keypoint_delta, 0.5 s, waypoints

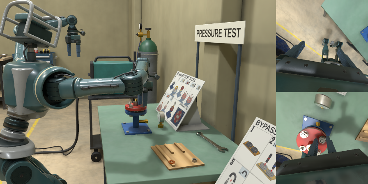R 24 349 1368, 0 100 1, 65 1 -76, 27. L -405 121 1711, 0 100 0, 65 0 -76, 110. Base. Camera 499, 0 21 98, 100 0 0

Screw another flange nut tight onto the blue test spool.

R500500500511500486489500513 L500500500 B500500500
